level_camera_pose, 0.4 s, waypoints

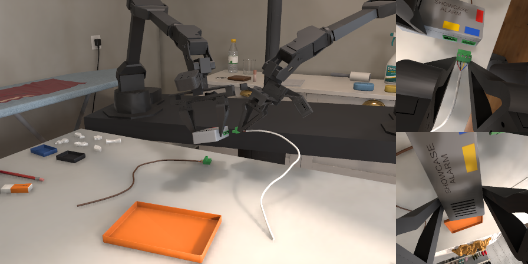R 20 265 782, 13 96 -26, 95 -20 -26, 56. L 109 267 827, -51 86 1, 36 20 91, 20. Camera 1172, 0 32 95, 100 1 0
R505566446513596474595480474056 L527567457449586501536520591020

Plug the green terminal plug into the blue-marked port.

R505566446513596474594480474051 L525567459451587498534521591016
